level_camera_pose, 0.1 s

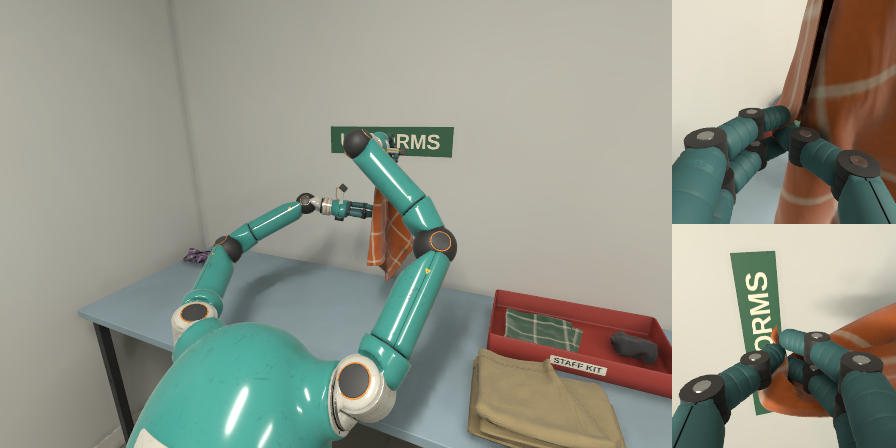R 162 148 1093, 48 21 85, -11 98 -18, 0, tips 0 -7 147, 12 5 148, -12 4 148. L 121 359 1174, 98 14 -13, -13 0 -99, 0, tips 0 1 145, 12 -4 147, -12 -2 147. Base. Camera 735, -1 32 95, 100 3 0
R541537523548521585489598482000t500500500i500500500m500500500 L530590543598514487487500401000t500500500i500500500m500500500 B500500500

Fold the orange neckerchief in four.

Rt500517492i500487494m500485493 L530589544598515488488501401000t500483490i500514493m500515493
